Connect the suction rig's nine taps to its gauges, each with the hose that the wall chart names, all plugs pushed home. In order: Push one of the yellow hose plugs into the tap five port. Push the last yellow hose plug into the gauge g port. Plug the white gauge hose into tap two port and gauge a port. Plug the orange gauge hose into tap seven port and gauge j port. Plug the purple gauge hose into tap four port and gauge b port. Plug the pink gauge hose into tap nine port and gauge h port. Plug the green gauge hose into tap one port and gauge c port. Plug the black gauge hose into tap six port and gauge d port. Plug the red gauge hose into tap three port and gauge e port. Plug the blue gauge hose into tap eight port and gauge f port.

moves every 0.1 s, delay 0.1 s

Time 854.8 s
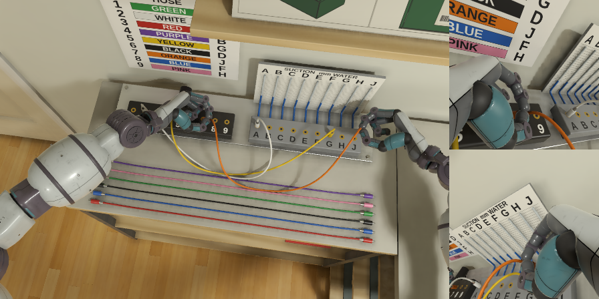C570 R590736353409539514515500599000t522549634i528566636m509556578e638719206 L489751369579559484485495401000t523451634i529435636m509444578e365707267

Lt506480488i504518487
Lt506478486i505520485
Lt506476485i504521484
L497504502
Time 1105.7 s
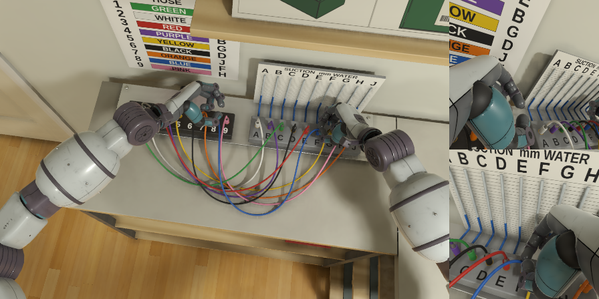C570 R568753360453588506515501599000t522550634i528566636m509556578e629702222 L498734368582556488485500401003t524459633i527425635m509446593e368715267

Ri504480486
Ri504479485
Ri504480486
Rt505516490i503486490m500499503
Rt503502496i500499496m500499507
Rt503492500i499508499m500497511
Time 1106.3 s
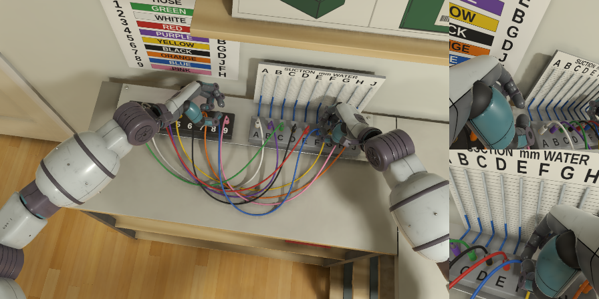C570 R568753360453588506515501599000t521550634i527566636m509556580e629701222 L498734368582556488485500401003t524459633i527425635m509446593e368715267

Rt503491499i499509499m499499511
Rt503490501i499509501
Rt500495500i499504501m499502505
Rt500499500i500501500m500501504
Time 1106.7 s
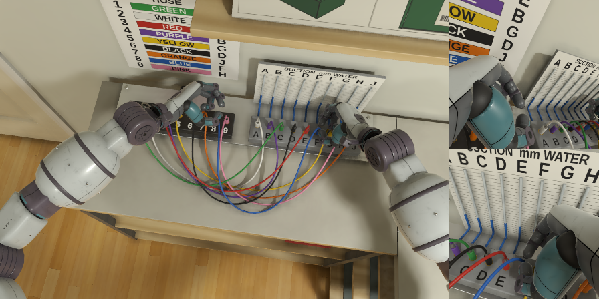C570 R568753360454588506515501599003t525541633i527576635m508554591e629701222 L498734368582556488485500401003t524459633i527425635m509446593e368715267

Ri500499500 L500500500
R502497500m500501503 L499497500500500501500
R503491500500500500500t500501500m500501502 L497493501500500502500
R505485499500500499500 L494487501500500504500
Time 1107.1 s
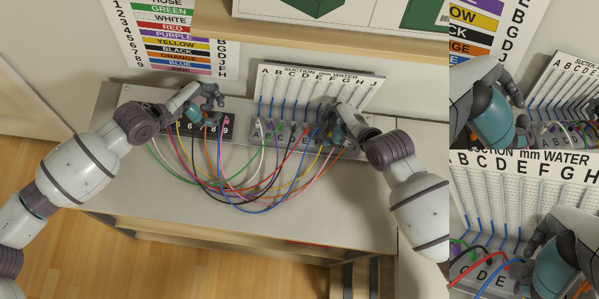C570 R568752360454588506515501599004t524541633i527575635m508554594e630701222 L498733368581557488485500401003t524459633i527425635m509446593e368714267

R506480498500500498500m500500499 L492483500501500506500
R507473495500500498500e504484495 L489479498501500508500
R509468492500500498500 L485478495501500509500
R511463487499500497500 L479475491501500509500
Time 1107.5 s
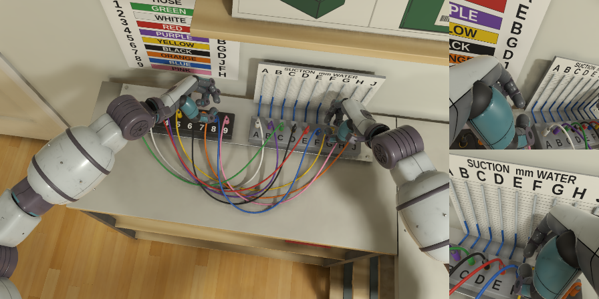C570 R571742359456590507515500599003t524541633i527575635m508555594e631695220 L493726368576564489485500401003t524459633i527425635m509446593e366707267

R512461482499500496500 L473474488501500510500
R513460476500500496500e513481481 L467474484501501511500e480475487
R514462471500500497500e515482476 L462476480501501510500
R514467468499500498500e515484474 L459479477501501509500
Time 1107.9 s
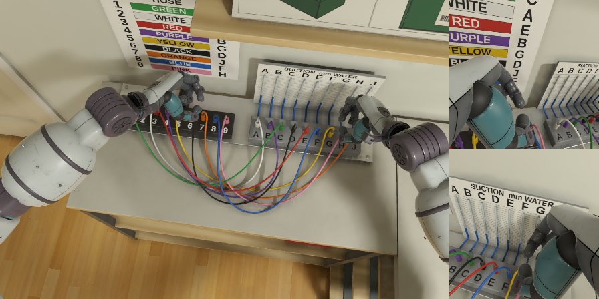C570 R576727351461592507515500599003t524541633i527575635m508555594e635689214 L482717363567574490486500401003t524459633i527425635m509446593e360699264

R513472467499500498500e514488475 L458483476501501509500
R512478466499500497500 L457488476500501509500
R513481466499499497500 L457490475500500508500
R513484465499499498500 L458491474500500507500
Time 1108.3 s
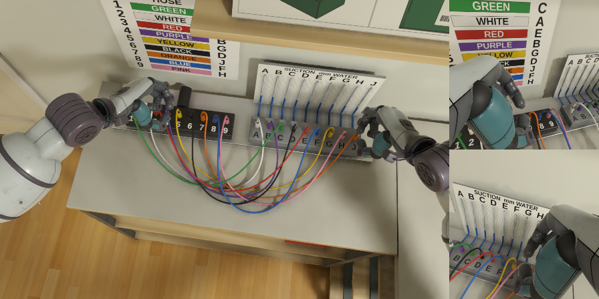C570 R582714335465593507516499599003t524541633i527575635m508555594e643684199 L461709352555583492486500401003t524459633i527425635m509446593e344693250

R512487464498500498500 L458493474500501507500
R512490464498500498500e512497471 L457495474500501507500e476495470
R512492465499499498500e511498469 L457497473500501507500e475495466
R511495464499499498500e511502468 L457499472500501507500
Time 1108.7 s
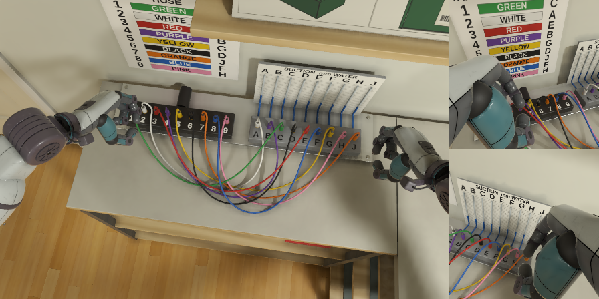C570 R588708319468594506516499599003t524541633i527575635m508555594e648683185 L442707341547588494486501401003t524459633i527425635m509446593e333691237

R511498464499500498500e510503468 L457501473500501508500
R511501466499500498500e508503471 L459503474500501508500
R510504468499500498500 L462504476500501507500
R508507472499500498500 L467508479500500507500
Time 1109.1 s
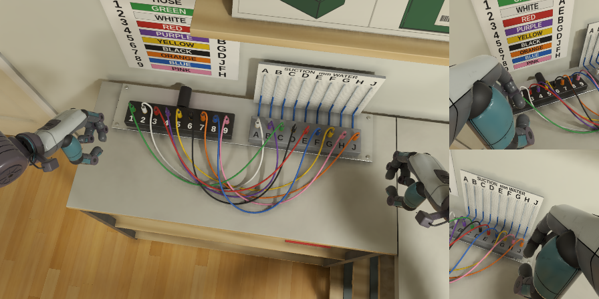C570 R592707306471595506516499599003t524541633i527575635m508555594e651685175 L425707331538592495485501401003t524459633i527425635m509446593e326691225

R507510477498500498500 L473510482500500508500
R506513483498499498500 L480513487500501507500
R504514489499499498500 L487514492500501505500
R502509495 L494509496500500503500
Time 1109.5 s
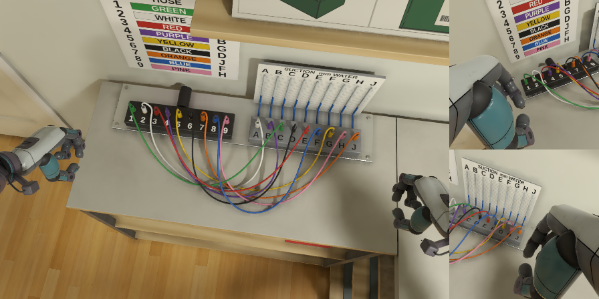C570 R595712294474596505516500599003t524541633i527575635m508555594e653688164 L412712323527596496485500401003t524459633i527425635m509446593e320692214

L498503499
hold
hold
hold
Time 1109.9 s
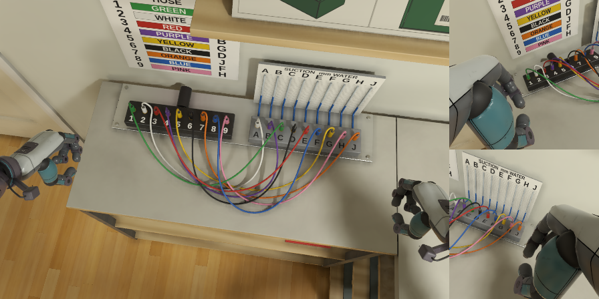C570 R595714294474597504515500599003t524541633i527575635m508555594e653688163 L410714322526597496485500401003t524459633i527425635m509446593e320692213

hold
L504500510499500499500i500499500
L507501520499500498500
L510504527500500498500
